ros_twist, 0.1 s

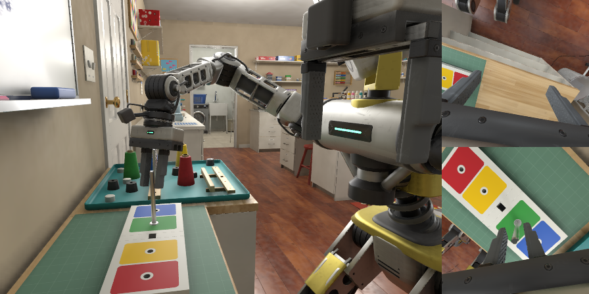R 498 -144 120, 16 18 -97, 75 -66 0, 28. L 340 253 269, 0 0 -100, 0 100 0, 110. Base. Camera 535 459 304, -30 -94 -18, -95 31 0

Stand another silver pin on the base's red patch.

right_twist: {linear: {x: -0.004, y: -0.018, z: 0.198}, angular: {x: 0.00, y: 0.00, z: 0.00}}
right_gripper: {position: 0.028}
left_twist: {linear: {x: 0.000, y: 0.000, z: 0.000}, angular: {x: 0.00, y: 0.00, z: 0.00}}
left_gripper: {position: 0.110}
cmd_vel: {linear: {x: 0.000, y: 0.000}, angular: {z: 0.00}}
